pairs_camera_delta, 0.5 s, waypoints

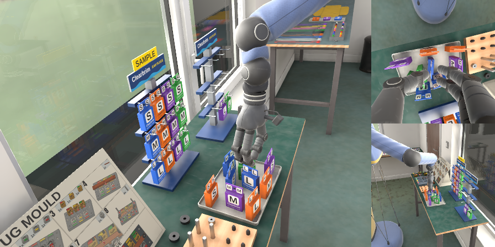R 197 100 896, 4 91 42, -70 33 -64, 17, tips 0 -21 176, 15 19 178, -15 19 178. Base. Camera 692, -13 -86 -50

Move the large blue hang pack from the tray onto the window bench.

position x=+7 y=+34 z=+16 rotation rx=+0.1 ry=-0.7 rz=+0.0 thumb thumb_x=+0 thumb_y=+0 thumb_z=+0 index index_x=+0 index_y=+0 index_z=+0 middle middle_x=+0 middle_y=+0 middle_z=+0 | base forward=+0 left=+0 turn_left=+0.0
